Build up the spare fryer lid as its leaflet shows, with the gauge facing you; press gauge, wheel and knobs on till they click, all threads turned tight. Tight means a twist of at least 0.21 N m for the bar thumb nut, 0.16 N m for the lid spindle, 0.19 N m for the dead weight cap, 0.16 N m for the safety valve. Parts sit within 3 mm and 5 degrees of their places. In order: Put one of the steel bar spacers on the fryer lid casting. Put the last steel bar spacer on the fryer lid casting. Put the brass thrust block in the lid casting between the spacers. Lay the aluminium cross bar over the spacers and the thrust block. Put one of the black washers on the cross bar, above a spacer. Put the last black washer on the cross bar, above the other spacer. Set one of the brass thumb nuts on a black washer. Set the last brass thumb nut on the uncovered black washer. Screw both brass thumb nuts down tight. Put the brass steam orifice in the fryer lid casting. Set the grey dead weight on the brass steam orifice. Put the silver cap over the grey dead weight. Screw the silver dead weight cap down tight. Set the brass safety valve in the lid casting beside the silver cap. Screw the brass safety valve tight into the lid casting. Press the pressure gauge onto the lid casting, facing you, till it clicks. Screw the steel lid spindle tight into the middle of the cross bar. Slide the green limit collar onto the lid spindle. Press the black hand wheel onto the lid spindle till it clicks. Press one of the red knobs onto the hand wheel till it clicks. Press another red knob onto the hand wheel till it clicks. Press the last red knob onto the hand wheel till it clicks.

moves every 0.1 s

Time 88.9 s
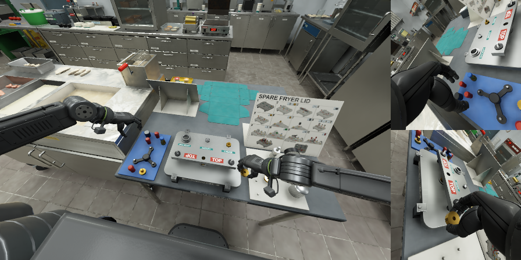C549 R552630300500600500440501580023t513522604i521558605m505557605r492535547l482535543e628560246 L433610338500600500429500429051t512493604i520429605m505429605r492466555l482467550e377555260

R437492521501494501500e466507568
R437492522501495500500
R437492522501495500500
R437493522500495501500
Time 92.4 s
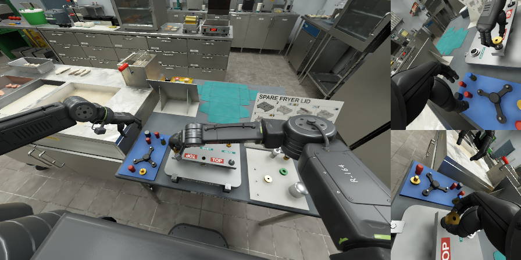C549 R481629326500600500424500565023t513521604i519558605m504557605r491536547l482535543e572567296 L434611338500600500429500429051t512493604i520429605m505429605r492466555l482467550e378555260

R501506498
R501505498
R501505498
hold
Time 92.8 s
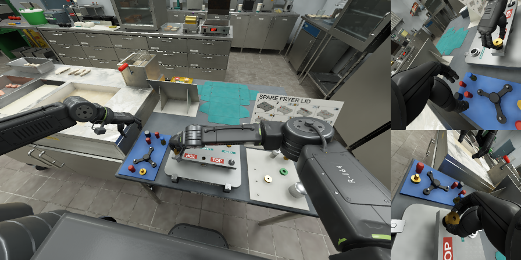C549 R481631325500600500424500565023t512522604i519558605m504557605r491536547l482535543e572569296 L434611338500600500429500429051t512493604i520429605m505429605r492466555l482467550e378555260

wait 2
Rt501510498i499494499m501495499
R501499498t500499500i500499500m500499500
Ri500501500m500501500
R502497498t500499500i500501500m500501500
R506485497t500498500i500502500m500502500e506488501
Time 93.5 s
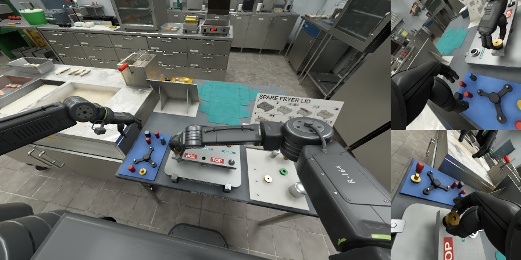C549 R481631326500600500424500565027t512520604i519560605m504559606r491536547l482535543e572569296 L434611338500600500429500429051t512493604i520429605m505429605r492466555l482467550e378555260

R514473495t500497500i500502500m500502500e514480500
R530473492500499500500t500493500i500506500m500505499r500499503l500499502e530478495
R546482489500498500500i500505500e543484488
R557493487t500496500i500502500m501503500r501498504l501498505e553488481
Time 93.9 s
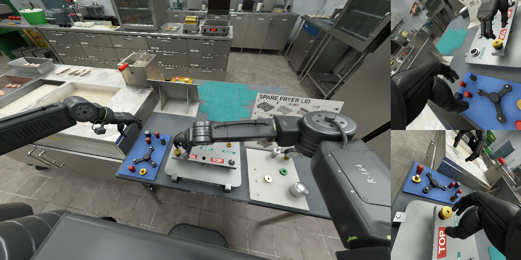C549 R490624324500600501423500564038t512515604i520566606m504564605r491535549l481534544e581563294 L434611338500600500429500429051t512493604i520429605m505429605r492466555l482467550e378555260

R562499486500498500500r500499504l500499502
R563502486499498500500r500500503
R563503486499498500500r500500503l500500501
R563503486499498500500
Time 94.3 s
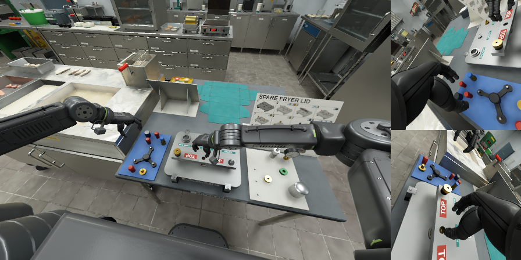C549 R511624319500600500422499562039t512513604i520565606m505565605r491534553l481533547e600560285 L433611338500600500429500429051t512493604i520429605m505429605r492466555l482467550e377555260

R563503485r500500502e547489460
R563503485499498499500l501500501
R563503485500498499500r500500501l501500501
R563503486l500500501
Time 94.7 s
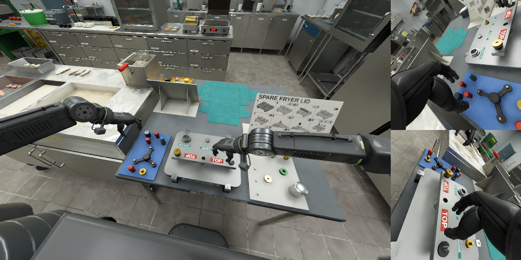C549 R530625316500600500421500561039t512513604i520565606m505565605r492534555l482533548e615557270 L433611338500600500429500429051t512493604i520429605m505429605r492466555l482467550e377555260

R563503486500498500500l500500502
R564503486499498500500
R564503486499498500500
R563503486
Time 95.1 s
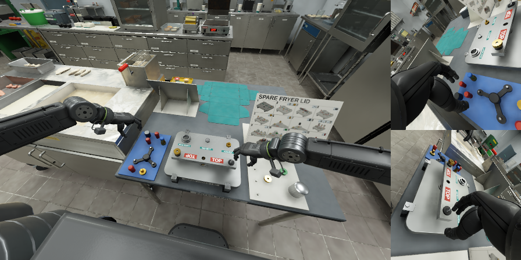C549 R554626311499600500419499559039t512513604i520565606m505565605r492534555l482533550e626555252 L433611338500600500429500429051t512493604i520429605m505429605r492466555l482467550e377555260

R563503486500498499500
R563503485
R562505486500498500500
R554514487499498500500
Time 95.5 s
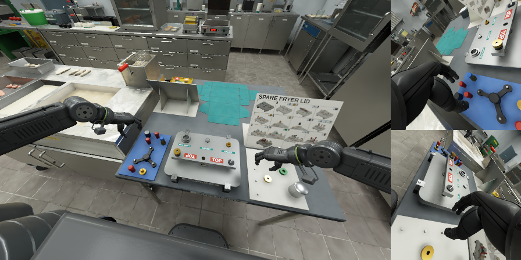C549 R576627306500600501418499557039t512513604i520565606m505565605r492534555l482533550e631556235 L433611338500600500429500429051t512493604i520429605m505429605r492466555l482467550e377555260

R544524490
R529533493
R516537496500500499500e499505509
R506538498
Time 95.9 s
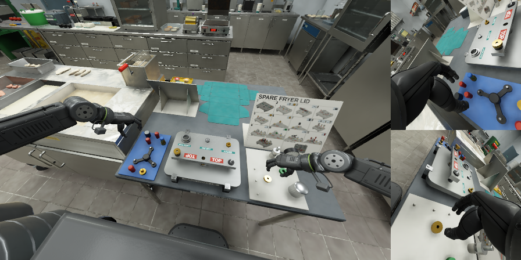C549 R587635304499600500417499556039t512513604i520565606m505565605r492534555l482533550e631558232 L433611338500600500429500429051t512493604i520429605m505429605r492466555l482467550e377555261

R502535499
R501523499
R500511498
hold
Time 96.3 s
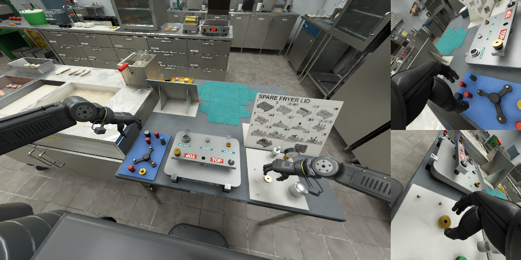C549 R588646304500600500417500556039t512513604i520565606m505565605r492534555l482533550e631560236 L433611338500600500429500429051t512493604i520429605m505429605r492466555l482467550e377555260

hold
hold
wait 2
R499499500
hold
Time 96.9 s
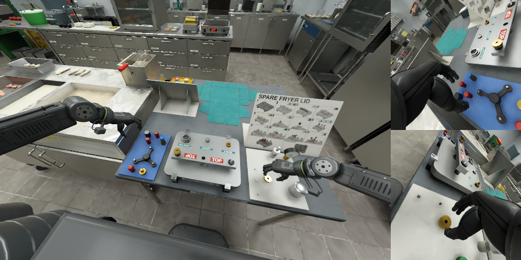C549 R588646304500600500417500556039t512513604i520565606m505565605r492534555l482533550e631560236 L433611338500600500429500429051t512493604i520429605m505429605r492466555l482467550e377555260

hold
hold
R499508499
R499516499
R499523499
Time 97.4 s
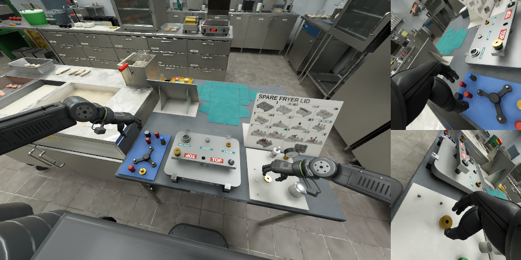C549 R588649304500600500417500556039t512513604i520565606m505565605r492534555l482533550e630561237 L433611338500600500429500429051t512493604i520429605m505429605r492466555l482467550e377555261

R499522499
R499515499
R500507499
hold
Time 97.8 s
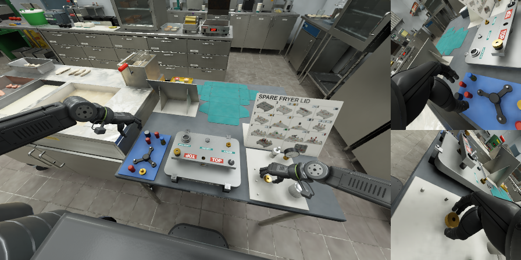C549 R587655304500600500417500556039t512513604i520565606m505565605r492534555l482533550e629564240 L433611338500600500429500429051t512493604i520429605m505429605r492466555l482467550e377555260

R500500499
hold
Rt500503500i500497500m500497500 L501498499t500496500i500503500m500503500
R500500500t500509500i500491500m500491500 L506492498500498500500t500494500i500505500m500505500
R500501500t500502500i500498500m500499500 L512485496500495500500i500505500m500505500
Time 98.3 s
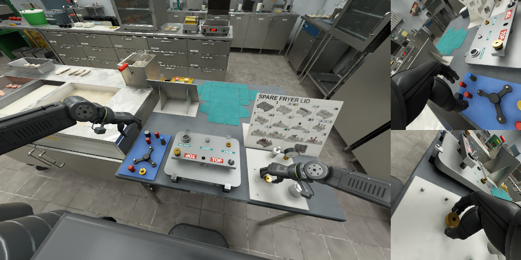C549 R587655304500600500417500556037t512514605i520563606m505563605r492534555l482533550e629564240 L433610338500600500429500429048t513491604i520431605m505430605r492466555l482467550e377555260

Rt501509499i500496499m500496499r500500499l500500499 L518488494500489500500t500496500i500501500m500502499
Rt500503500i500496500m500496500r500500501 L522496493500483500500t501490499i500504500m500504499r500500499l500500499
Rt500504500m500495500r500500501l501500500 L527504492500480500500t500499500i500501500m500501500r500501500l501500500
Ri500499500m500499500r500500501 L530506491501478500500t500492499i500505499m500505499r500500499l500500499
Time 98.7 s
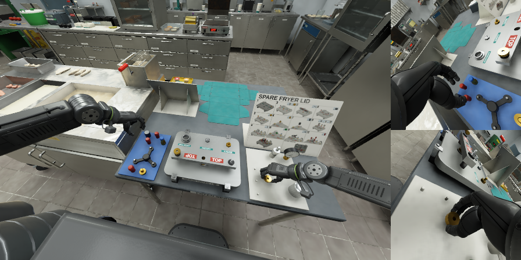C549 R587655304500600500417500556027t512520605i520559606m505559606r492534556l482533549e629564240 L440608337499600499440499420035t513483604i520435605m505435605r492466555l482467550e378554262

Rt501512497i500496498m500496498r500500498l500500499 L532507490501478500500t499504501i500499500m500499501r500500501l500500501
Rt502520494i499493497m500493496l500500498 L532507490500478499500t500504501
Rt502521493i499491497m500492496r500500497 L532507491500478499500m500498501
R499497499t502520494i498489498m499490497l501500498 L532508491500478499500
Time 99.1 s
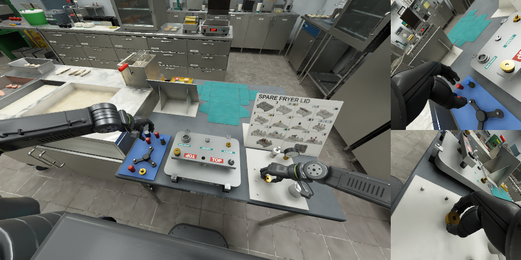C549 R587655304500600500417500556024t513522604i520559605m505558605r492534554l482533548e629564240 L452611333499600499466499406038t513486605i520435605m505435606r492466556l482467550e381552272

R497486500r500500498l501500498 L532508491501478500500e525491544
R494473501500499500500i499488497r500500498 L532508491501478500500e530490547
R488468502500495500500r500500498l500500498 L532507491501478500500
R481469503500490500500 L532507490500478499500
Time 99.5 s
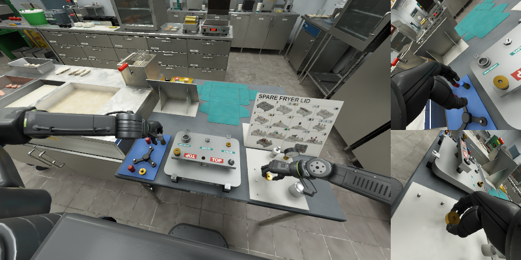C549 R586650304500600500417500556023t512522604i520558605m504557605r492534552l483533546e630561238 L462613331499600500489500401039t513487605i520435605m505435606r492466556l482467550e390549287

R471472506500485500500i498489497r500500498l500500498e497491516 L532508490500478499500e546491547
R463473509500482500500e494491525 L530509491500478499500e557473546
R458474510500480500500m501492497r500500498l500501498e491492530 L524508493500478500500e562460540
R456474510500479500500e490493534 L519509495500479500500e564459532
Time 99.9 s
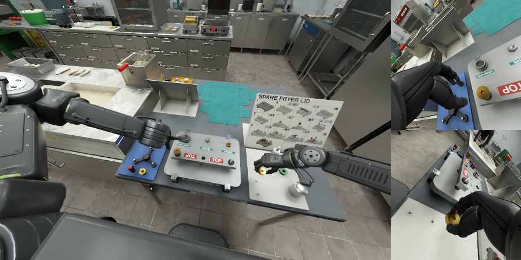C549 R574639307500600500407500537023t512522604i520558605m504557605r492533549l482533544e628558245 L474617327500600500519500402039t513487605i520435605m505435606r492466556l482467550e409542303

R455473510500479501500e487493535 L518516494500484500500e561472525
R455472509500480501500r500501499l500501499 L518526493500490500500e558486522
R455472510500480500500 L514534495e548500518
R456473510500480500500 L508534497e533511513
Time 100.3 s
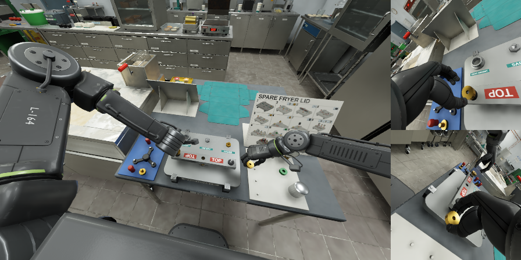C549 R559630311500600500401500513023t512522604i520558605m505557605r492534548l482535543e623555257 L480625326500600500534500406039t513487605i520435605m505435606r492466556l482467550e428535311

R458476509500479500500 L502524498
R462480508500480500500t503520494r499501499
R469493506500485500500
R477506504500491501500 L499500499
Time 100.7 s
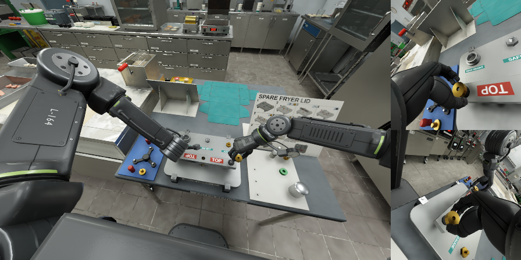C549 R546623314501600500401501489023t513522604i520558605m505557605r491535547l482535543e616554269 L481631325500600500534500406039t513487605i520435605m505435606r492466556l482467550e432538313

R487510502
hold
hold
hold
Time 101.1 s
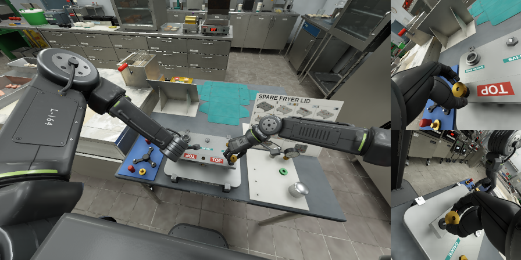C549 R542626315500600500401499486023t513522604i520558605m505557605r491535547l482535542e614556271 L481631326500600500534500406039t513487605i520435605m505435606r492466556l482467550e432538313

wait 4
L499499499
hold
hold
L499500499
R500501500
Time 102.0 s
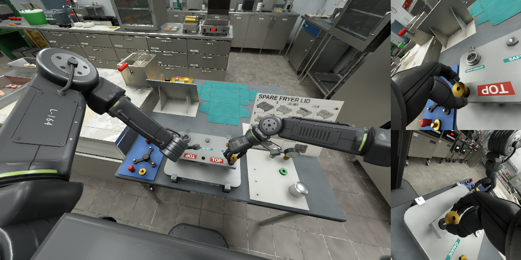C549 R542626315499600500401499486023t513522604i520558605m505557605r491535547l482535542e614556271 L480631326500600500534500406039t513487605i520435605m505435606r492466556l482467550e432538313

R501502501
R501504501
R500504500
R499505499
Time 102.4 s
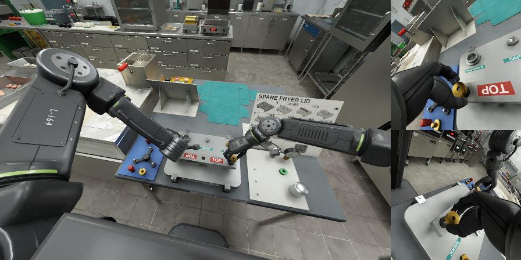C549 R543627315499600500401499486023t513522604i520558605m505557605r491535547l482535542e614557272 L480631326500600500534500406039t513487605i520435605m505435606r492466556l482467550e432538313

R499505499
R500505499
R500505499
R500505499
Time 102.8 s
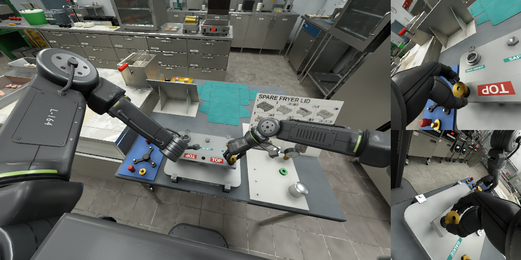C549 R543629315499600500401499486023t513522604i520558605m505557605r491535547l482535542e614558272 L480631326500600500534500406039t513487605i520435605m505435606r492466556l482467550e432538313

R500506499
R500506499
R500504498
hold
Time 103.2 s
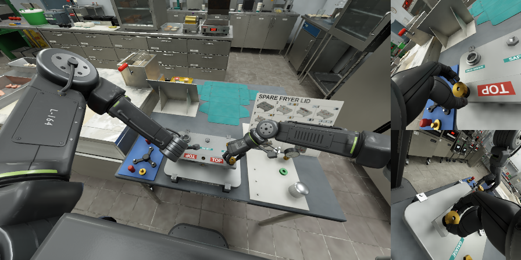C549 R542631315499600500401499486023t513522604i520558605m505557605r491535547l482535542e613559272 L480631325500600500534500406039t513487605i520435605m505435606r492466556l482467550e432538313

hold
hold
R500498498500503499500t504528488i497483494m500487494r500501500 L501499499500502500500t500493500i500505500m500506500
R500497497500508499500t505533485i497480493m499485493e503493497 L502499498500504500500t500488500i500511500m500512500
R500497497500525499500 L501499498500506500500t500488500i500512500m500512500
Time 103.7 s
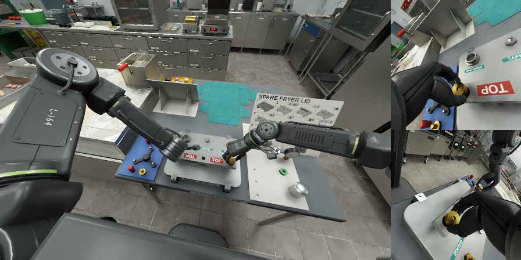C549 R542632315500600500400500492022t512523604i520558605m505557605r491536547l482535542e613559272 L481631325500600500531500405026t513480605i520441605m505441606r492466556l482467550e432538312

R501498498500542499500m499485494e508474491 L501499498501507500500t500494499i500502500m500502499r500500499l500500499e498499499
R500498498501550500500e507469492 L500499498500506500500t502481494i499506498m500507496r500500498l500500498
R500498497501547501500e506481492 L501500498500506500500t503469486i498513495m500514492r500500497l501500498
R499498497500543502500 L500499499500505500500t503469486i498516495m500516493l501500498
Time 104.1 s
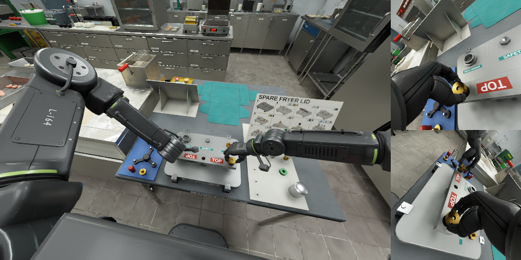C549 R543632315502600500408501540022t512523604i520558605m504557605r491536547l482535542e616551269 L481632325500600500525500403024t514478604i520441605m505441605r492466554l482467549e432538313

R499498497500547501500 L501499499500517500500t501478491i498512496m500512495r500500498l501500498e484501495
R499498498500555500500 L501499499500533500500t502475490i498512496m499512495r500500498e463508489
R500498499502563500500 L500499499500546500500t503471488i498514496m499514494r500500498l500500498e442519480
R500497499502565501500 L499499498500552500500t505469487i499514496m500515494r500500498l500500498e435524473
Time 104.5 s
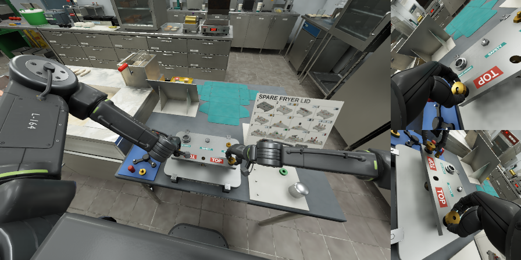C549 R543632315501600498457502590022t512523604i520558605m504557605r491536547l482535542e618561265 L481631325499600499485499401023t512478604i519442605m504442605r492466551l483467546e421540309

R500497500503551501500 L499498499501541499500t505468485i499515495m501516493r500500498
R500497500502530501500 Li498516495r500500498l500500498e472510485
L501498499501508499500r500500498
Ll500499498
